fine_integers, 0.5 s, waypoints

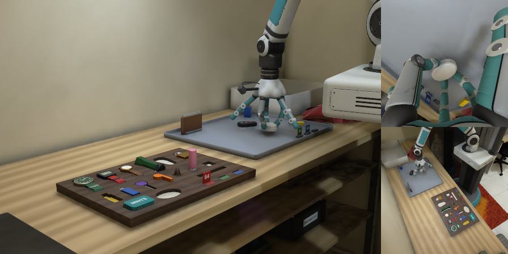R 477 -261 819, 0 0 -100, -5 -100 0, 39, tips 0 -28 147, 113 -37 129, 16 22 147, -16 22 147, -113 -37 129. Base. Camera -108 1140 1179, 52 -82 -24, -85 -53 -1
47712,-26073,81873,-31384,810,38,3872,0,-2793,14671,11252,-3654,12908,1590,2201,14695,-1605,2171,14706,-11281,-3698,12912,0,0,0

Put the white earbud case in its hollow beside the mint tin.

46831,-13470,88089,-31244,-3555,32,2482,0,-1673,14230,11234,-3664,12926,1099,1409,14350,-1099,1304,14299,-11273,-3700,12921,-2,0,0
